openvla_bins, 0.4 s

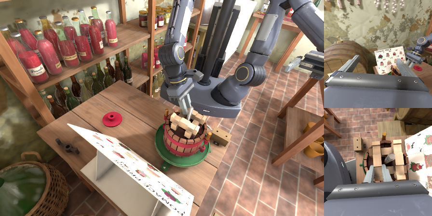R 99 5 650, 31 82 48, -56 56 -61, 22. L 430 -95 468, -81 43 -40, -58 -51 63, 110. Base. Camera 1439, 7 -69 -72

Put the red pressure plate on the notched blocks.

128 128 127 128 128 128 86 128 128 128 128 128 128 255 128 128 128
